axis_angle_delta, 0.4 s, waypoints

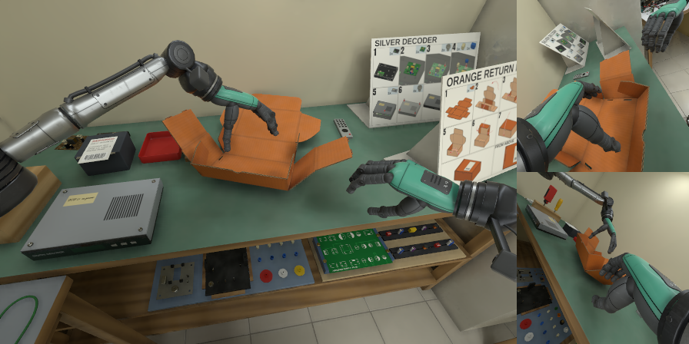R 455 -156 117, 31 48 -82, 44 69 57, 44, tips 15 18 124, 21 76 125, 4 76 125, -12 77 121, -28 78 109. L 588 85 152, -14 -18 -97, -51 86 -9, 96, tips 15 15 122, 21 -109 123, 4 -109 124, -12 -110 120, -28 -107 100. Base. Head 7 34. Camera 154 11 455, 72 10 -68, 12 -99 -2

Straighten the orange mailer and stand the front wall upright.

right position: 0.0 0.0 0.0; gripper: 4.4; thumb: 0.0 0.0 0.0; index: 0.0 0.0 0.0; middle: 0.0 0.0 0.0; ring: 0.0 0.0 0.0; little: 0.0 0.1 0.0
left position: 2.6 0.6 -0.8; rotation: 0.30 -0.37 -0.88 27.1; thumb: 0.0 -0.1 0.0; index: 0.0 -0.1 -0.1; ring: 0.0 0.1 0.0; little: 0.0 0.0 0.0
base: 0.0 0.0 0.0
head: -0.1 0.0
